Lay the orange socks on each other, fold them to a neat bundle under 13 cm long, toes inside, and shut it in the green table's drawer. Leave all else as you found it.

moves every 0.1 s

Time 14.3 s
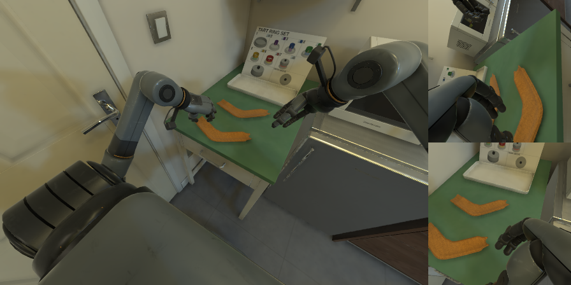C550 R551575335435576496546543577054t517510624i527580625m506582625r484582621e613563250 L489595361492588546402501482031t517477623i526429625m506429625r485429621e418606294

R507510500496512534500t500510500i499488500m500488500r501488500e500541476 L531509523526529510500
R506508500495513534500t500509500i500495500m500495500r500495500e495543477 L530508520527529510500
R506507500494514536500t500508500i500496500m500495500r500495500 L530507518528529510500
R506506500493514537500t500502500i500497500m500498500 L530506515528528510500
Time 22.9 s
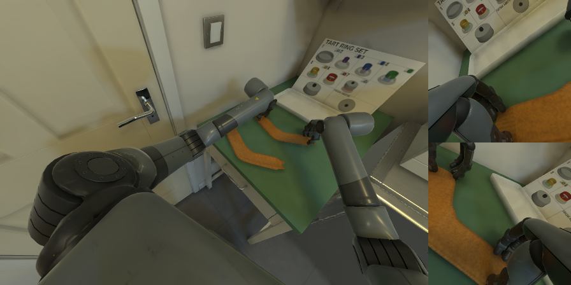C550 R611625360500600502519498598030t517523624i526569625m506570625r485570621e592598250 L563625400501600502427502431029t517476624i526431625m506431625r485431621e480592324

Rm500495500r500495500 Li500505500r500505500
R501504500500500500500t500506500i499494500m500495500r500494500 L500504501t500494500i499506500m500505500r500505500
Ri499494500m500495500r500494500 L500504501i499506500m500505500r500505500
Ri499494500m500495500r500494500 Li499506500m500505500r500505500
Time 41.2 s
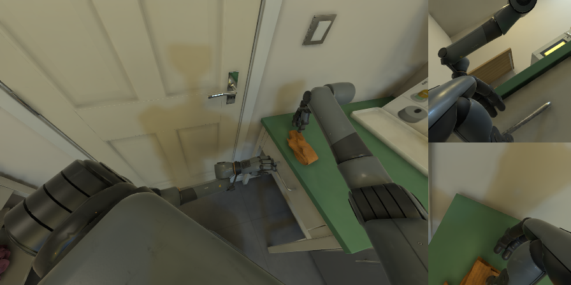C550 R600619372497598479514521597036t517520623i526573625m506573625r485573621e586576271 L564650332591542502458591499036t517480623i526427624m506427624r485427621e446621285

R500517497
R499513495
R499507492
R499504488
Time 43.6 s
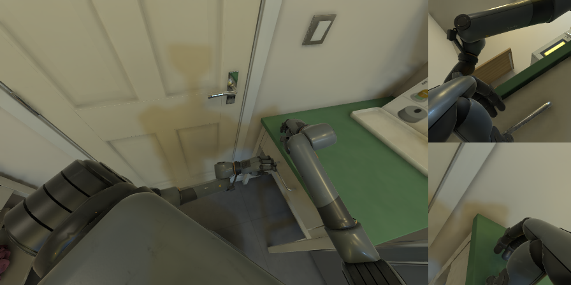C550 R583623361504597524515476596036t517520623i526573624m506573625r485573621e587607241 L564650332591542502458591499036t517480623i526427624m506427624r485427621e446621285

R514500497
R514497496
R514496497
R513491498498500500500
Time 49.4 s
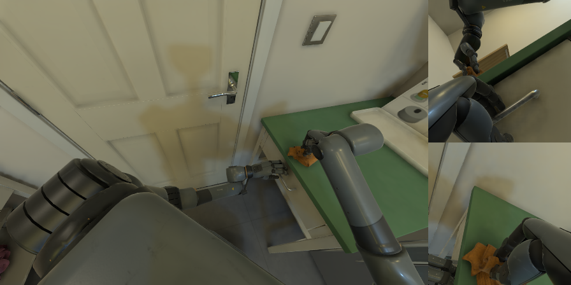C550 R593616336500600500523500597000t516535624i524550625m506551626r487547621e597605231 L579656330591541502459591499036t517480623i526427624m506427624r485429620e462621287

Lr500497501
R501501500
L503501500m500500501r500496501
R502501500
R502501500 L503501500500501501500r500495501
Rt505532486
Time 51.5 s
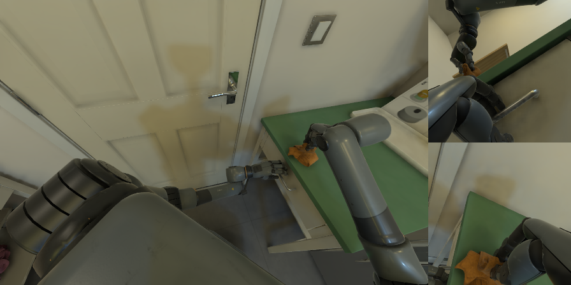C550 R594609340500600500523500597000t515535624i524550625m506551626r487547621e598602235 L579656330591542503458591499036t517480623i526427624m506427624r485428621e462621287

R507482527500497500500
R508491532500497500500
R508500534500498500500 Lr499490501
R508508533500497500500
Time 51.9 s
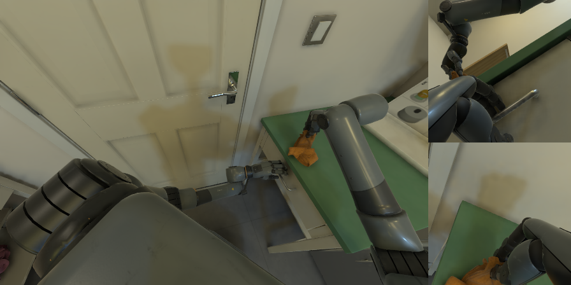C550 R597606351500600499519500598000t515535624i524550625m506551626r487547621e598595246 L579656330591542503458591499036t517480623i526427624m506427624r485428621e462621287

R508516531
R507521528501498500500
R506527523501498500500 Lr499490502
R505529518501498500500
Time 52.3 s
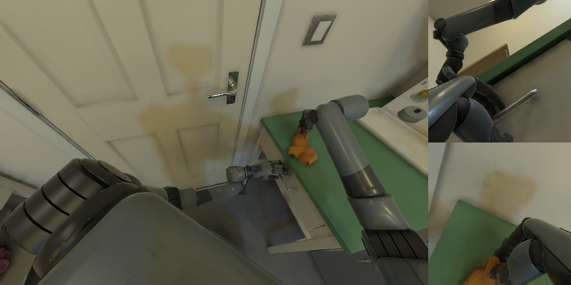C550 R599616364500600499516501599000t515535624i524550625m506551626r487547621e595592254 L579656330591542503458591499036t517480623i526427624m506427624r485427620e462621287

R503527511
R502521505
R501512502
hold
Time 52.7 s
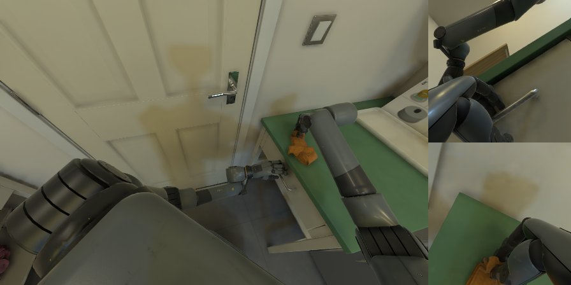C550 R600623367500600500515500599000t515535624i524550625m506551626r487547621e593592255 L578656330591542503458591499036t517480623i526427624m506427624r485427620e462621287

hold
Lr499490503
R501501500t505531487
R501501502t504521492i499493497m500496497r499506501
R502500505t502501498i501509501m500509499r499516501 Lr499489502
R502499507t502487499i502517500m500520499r498524500
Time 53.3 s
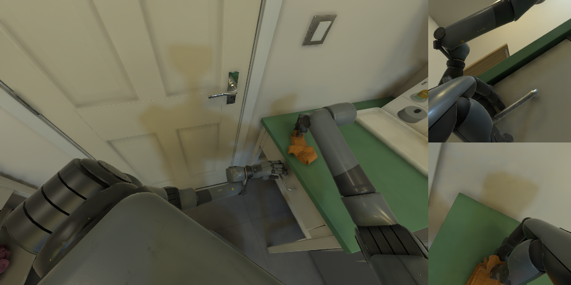C550 R600623368500600500515500599000t516536624i524553625m506553625r487553621e593592256 L578656330591542503458591499036t517480623i526427624m506427624r485427621e462621287

R502500508t501483500i502520500
R503500512t500482500i502517499m500513499
R504500516t500493500i501509499m500507499r500505500
R503499519m500503500r500502500
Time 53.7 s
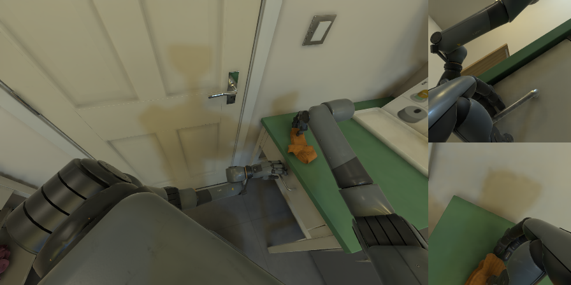C550 R601622373500600500515500599037t517519623i526573625m506572624r485572621e591588261 L578656330591542503458591499036t517480623i526427624m506427624r485427621e462621287

R503497517501500499500 Lr499488501
R502486509504500499500
R500476498507500499500t500501500
R496475483509500499500
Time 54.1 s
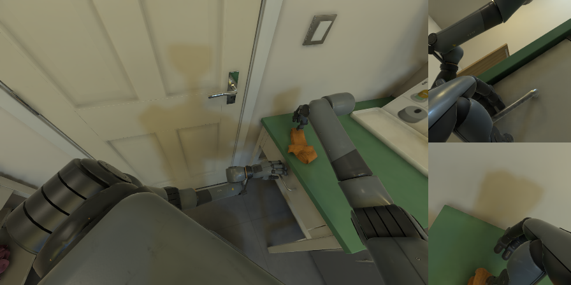C550 R601617376501600505515495599037t517520623i526573624m506573625r485573621e591586262 L578656330591542503458591499036t517480623i526427624m506427624r485427621e462621286

R490480471509500499500
R486489462509500499500
R484495457510500499500e508531452
R483498455509500499500
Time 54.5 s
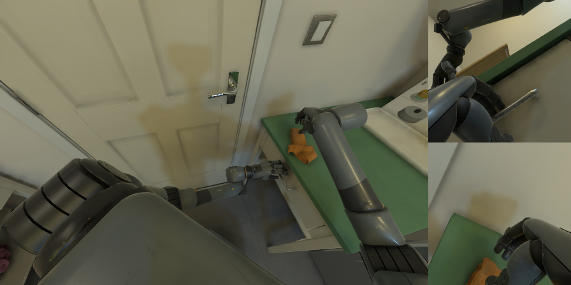C550 R596611365503598518515482597036t517520623i526573624m506573625r485573621e595599245 L578656330591542503458591499036t517480623i526427624m506427624r485427621e462621287

R483500456508500500500
R487507465507500500500
R491514475505499500500
R495517488 Lr499489502
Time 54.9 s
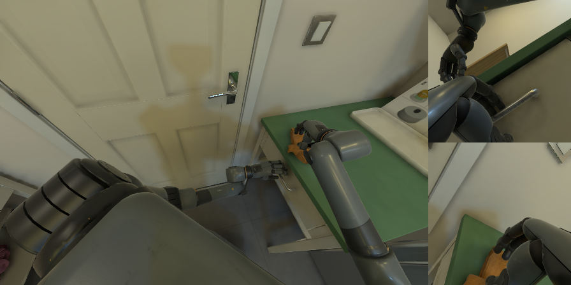C550 R590613348505595530514469594036t517520623i526573624m506573625r485573621e593608228 L578656330591542503458591499036t517480623i526427624m506427624r485427621e462621287

R499517496500500500500
R500516500
R501514500
R501509500
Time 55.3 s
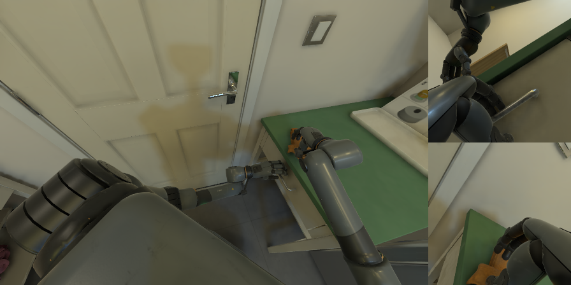C550 R589619347505595531514469594036t517520623i526573624m506573625r485573621e592610225 L578656330591542503458591499036t517480623i526427624m506427624r485427621e462621287

hold
hold
hold
R502502499
R504503499
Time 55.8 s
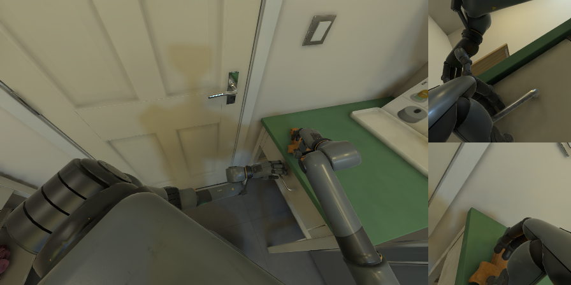C550 R589620346505595530514469594036t517520623i526573624m506573625r485573621e591610224 L578656330591542503458591499036t517480623i526427624m506427624r485427621e462621287

R508502498
R510500497 Lr499489503
R511498497
R511496497
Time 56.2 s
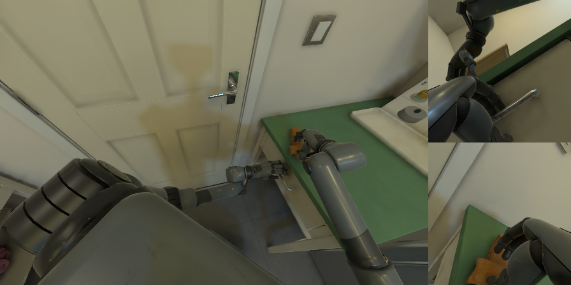C550 R592620345505595530514469594036t517520623i526573624m506573625r485573621e593610223 L578656330591542503458591499036t517480623i526427624m506427624r485427621e462621287

R512496497
R512496496
R512498497 Lr499488501
R512497497
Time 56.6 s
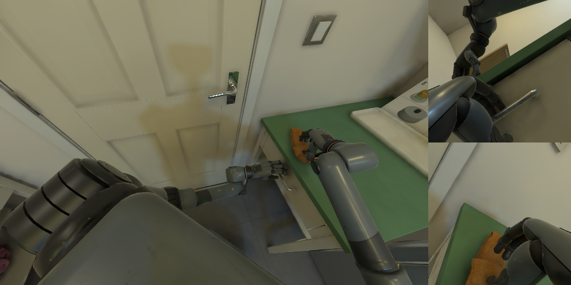C550 R597618344505595531514469594036t517520623i526573624m506573625r485573621e595608221 L578656330591542503458591499036t517480623i526427624m506427624r485427622e462621287

R510490499497500501500
R506483504493500501500
R504483516488500502500
R503488528484500502500
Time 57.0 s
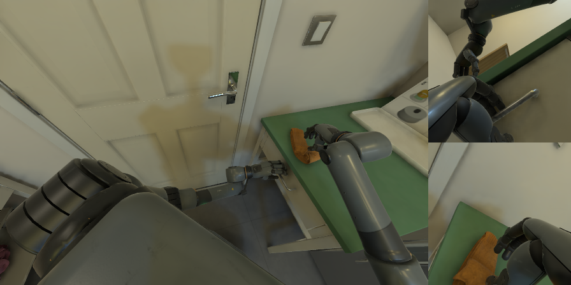C550 R600613346503598521515478597036t517520623i526573624m506573625r485573621e599603229 L578656330591542503458591499036t517480623i526427624m506427624r485427621e462621287

R503495540482500502500
R503503546482500502500
R502506547483500502500
R502507544484500502500e481453559
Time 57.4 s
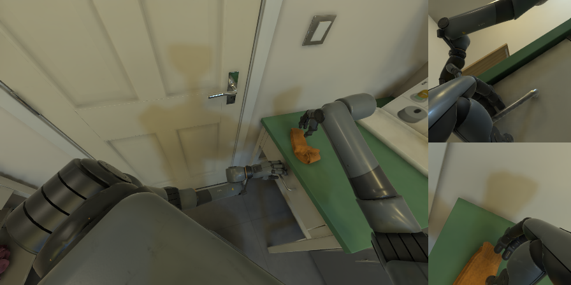C550 R601613363499600494515506599036t517520623i526573624m506573625r485573621e597588256 L578656330591542503458591499036t517480623i526427624m506427624r485427621e462621287

R502506535487500502500e479455549
R503504527491501501500
R502503515496501500500
R501501506499500500500
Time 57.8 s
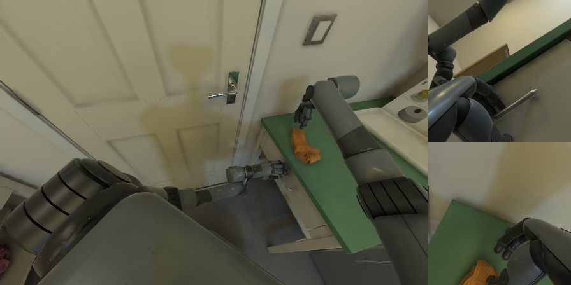C550 R601614374497598479515521597036t517520623i526573624m506573625r485573621e588571272 L579656330591542503458591499036t517480623i526427624m506427624r485427621e462621286

hold
R502501500
hold
hold
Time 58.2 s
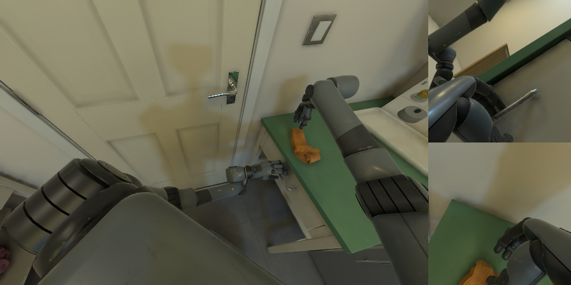C550 R601614374497598479514521597036t517520623i526573624m506573625r485573621e588571273 L578656330591542503458591499036t517480623i526427624m506427624r485427621e462621287

R500508499
R500515498
R501520498
R501519498
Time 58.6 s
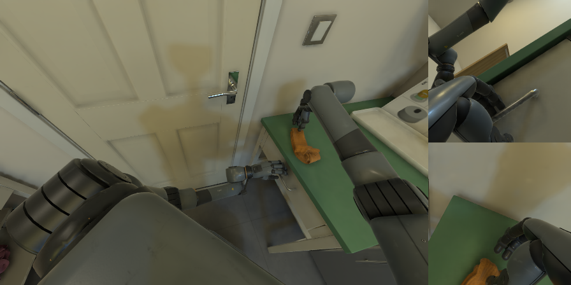C550 R601619374497598479514521597036t517520623i526573624m506573625r485573621e587574272 L578656330591542503458591499036t517480623i526427624m506427624r485427621e462621287

R500517496
R499513493
R500508490
R499504488
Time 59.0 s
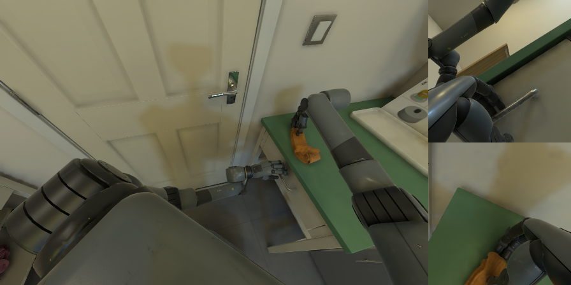C550 R601624372497598480514520597037t517520623i526574624m506573625r485573621e589578269 L578656330591542503458591499036t517480623i526427624m506427624r485427621e462621287

R500505486i500498501
R500505487
R500505490i500497501
Ri499494500
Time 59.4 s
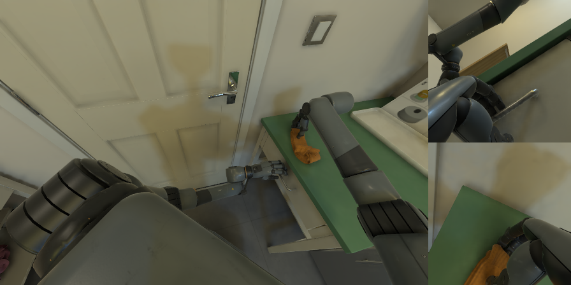C550 R600623368497598481515519597038t517520623i526577625m506573625r485573621e592582264 L579656330591542503458591499036t517480623i526427624m506427624r485427621e462621287

Ri499493499
hold
R501506497499500500500t500502500i499492499m500497500r500497500
R501507494505500499500t500504501i499494500m500495500r500495500
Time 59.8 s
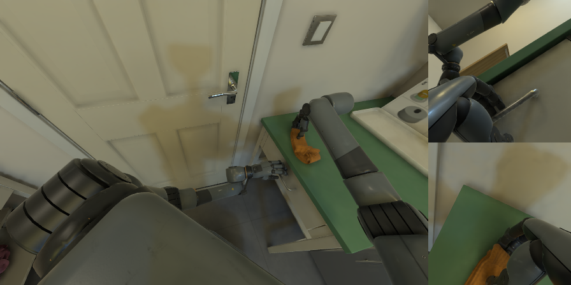C550 R600624367497598481515519597036t517521623i526573625m506573625r485573621e592583264 L579656330591542503458591499036t517480623i526427624m506427624r485427621e462621287

R500507491510500498500m500495500
R501506491507500499500t500504500i499495500m500495500r500495500
R501506495502500500500t500505500i499493500m500495500r500495500
Rt500505500m500495500r500495500
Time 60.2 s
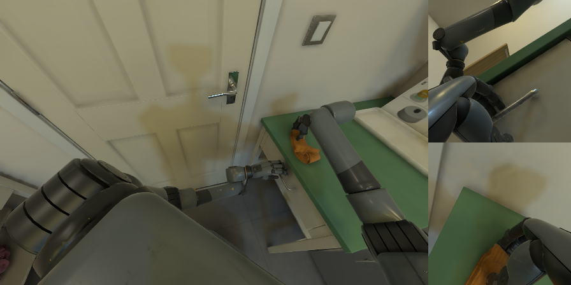C550 R600624365499600493515507599026t517525624i526570625m506566625r486566621e595589257 L578656330591542503458591499036t517480623i526427624m506427624r485427621e462621287

R501505499i499493499m500495500r500495500
Rt500505500i499491499m500495500r500495500
Rt500506500m500495500r500495500
Ri499493500m500495500r500495500
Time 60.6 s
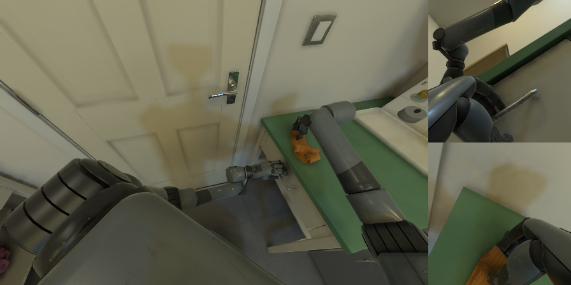C550 R600625365499600493515508599017t517529624i525565625m506561625r486561621e595589256 L579656330591542503458591499036t517480623i526427624m506427624r485427621e462621287

Rt500507499i499493499m500495500r500495500
Rt500508499i499493499m500495500r500495500
Rt500508499i499492499m500494500r500495500
Rt500502500i499494500m500494500r500495500
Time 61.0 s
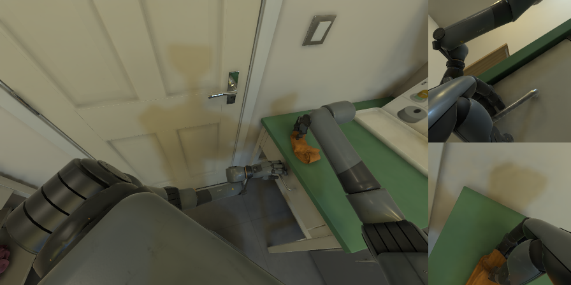C550 R600625365499600492515508599007t517533624i524557625m506556625r487555621e595589257 L579656330591542503458591499036t517480623i526427624m506427624r485427621e462621287

Rt500501499i499495500m500494499r500495500
Ri499494499m500494499r500495500
R501503499t500505499m500498499r500496500
R501495497503500500500t501516496i499493497m500496498
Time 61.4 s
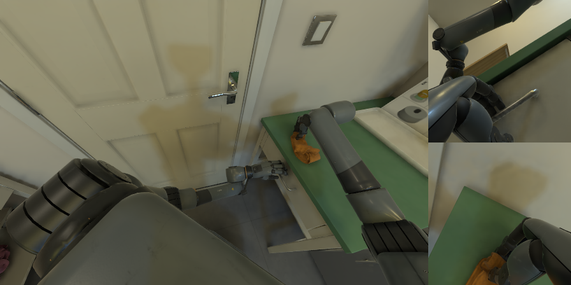C550 R600625365499600492515508599003t517532624i524552625m506551626r487549621e595589257 L579656330591542503458591499036t517480623i526427624m506427624r485427621e462621287

R501485493507500499500t503526491i499488495m500494496
R500475487507499499500t504533486i499484492m500490494
R499471481504499500500e514502482
R498475476501499500500
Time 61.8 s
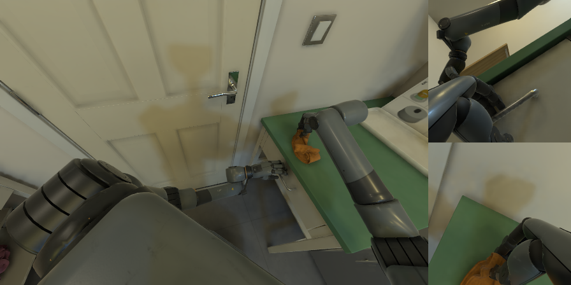C550 R599615360500600500514500599000t517535624i524552625m506552625r487548621e599591250 L578656330591542503458591499036t517480623i526427624m506427624r485427621e462621287

R497479472500499500500
R497485468
R497492466499499501500
R497504466499498501500
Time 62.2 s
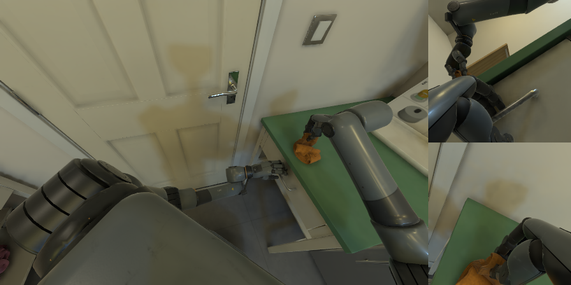C550 R597608347501600501513499599000t517536624i524553625m506552625r487548621e603594240 L578656330591542503458591499036t517480623i526427624m506427624r485427621e462621287

R497514470
R498519480
R499519490
R500513497
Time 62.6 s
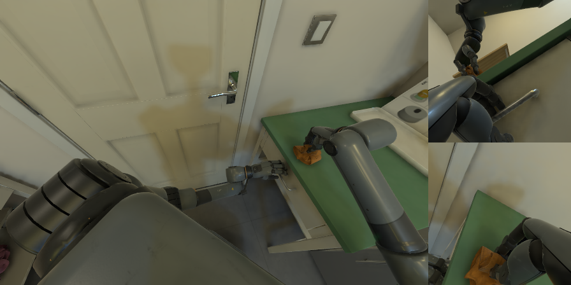C550 R596615338500600500512500599000t517536624i524553625m506552625r487548621e603599230 L578656330591542503458591499036t517480623i526427624m506427624r485427621e462621287

hold
R501501500
hold
Rt504530487m500490495 Lt500498500i500501500m500502500r500495501
R501500497t502516495i500496499m500502500r499511503 Lt500495500i500504500m500504500r500503500
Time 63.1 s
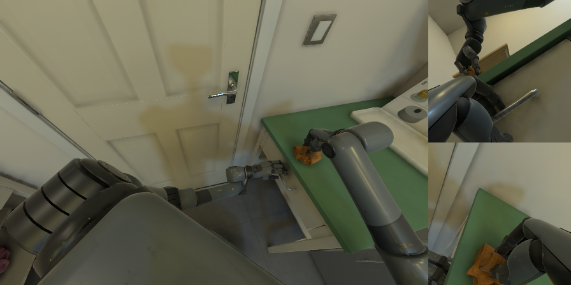C550 R596616337500600500512500599000t517536624i524553625m506552625r487548621e603599229 L579656330591542503458591499035t517479623i526427624m506428624r485427621e462621287

R500500493t500482503i502526504m500530503r497537505 Lm500504500r500504500
R499501488t500457500i504543501m500549500r496549502 Lt500496500i500504500m500504500r500504501
R499502484t501452499i505549497m500544499r496545497 Lt500497500i500504500m500504500r500504501
R498501481t500465495i503530495m500524497 Lt500497500i500504500m500504500r500504501
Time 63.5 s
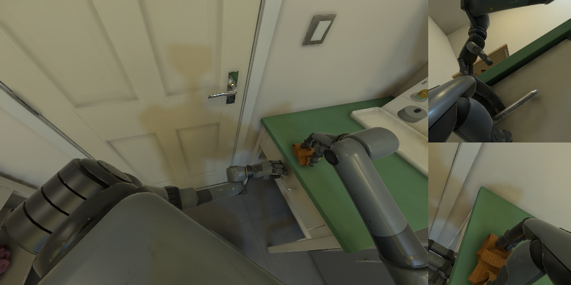C550 R595617331500600500512500599084t517497625i528596627m506599627r483599624e603600225 L579656330591542502458591499025t517474623i525433624m506433624r486434621e462621287

R497501480t500485496i502516496m500512497 Lt500497500i500504500m500504500r500504500
R497501479r500504498 Lt500497500i500504500m500504500r500504500
R497498479500501500500m500504499r500502499 Lt500496500i500504500m500504500r500505500
R498486485500505500500 Lt500496500i500504500m500504500
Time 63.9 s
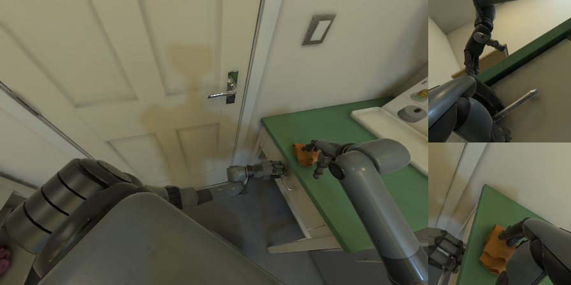C550 R594616323500600500513500599096t517488622i529605624m506606625r482606621e603602217 L579656330591542502458591499016t517470623i525437624m506438624r486440621e462620287

R499474494500510500500 Lt500496500i500504500m500504500r500505500
R500474502500513501500 Lt500496500i500504500m500504500r500505500
R501482505500514501500 Lt500496500i500504500m500504500r500505500
R502489506500515501500 Lt500496500i500505500m500504500r500505500
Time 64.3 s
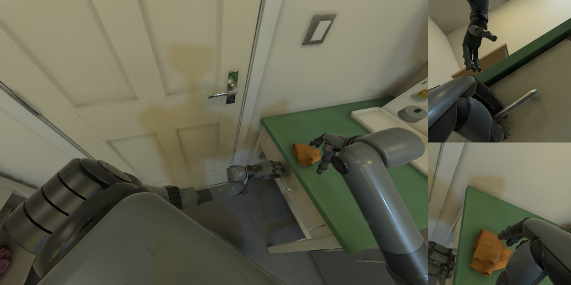C550 R594607323499600501529500596096t517488622i529605624m506606625r482606621e603601221 L579656330591542502458591499008t517466623i525441625m506442624r487445621e462620287

R502493507501515501500 Lt500496500i500505500m500504500
R502495507501515501500 Lt500496500i500505500m500505500
R502497507501515501500 Lt500496500i500505500m500504500r500501500
R503499507501515501500 Lt500496500i500502500
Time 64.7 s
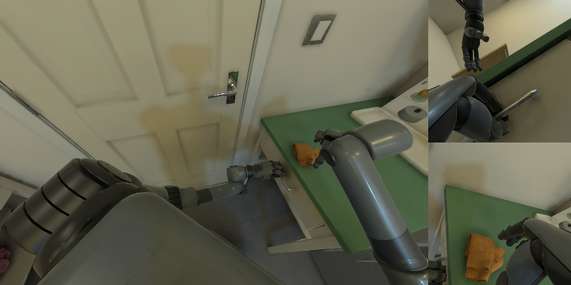C550 R595605326498600502553499585096t517488622i529605624m506606625r482606621e601602227 L579656330591542502458591499000t517461623i524446625m506448624r487448621e462620287

R503500508502515501500 Lt500498500m500499500r500502500
R503500508502515501500 Lt501495498i500505498m500501499r500504500
R502500508501515501500 Lt502486494i499511496m500504498
R502500508501515501500 Lt503477489i499516493m500507497
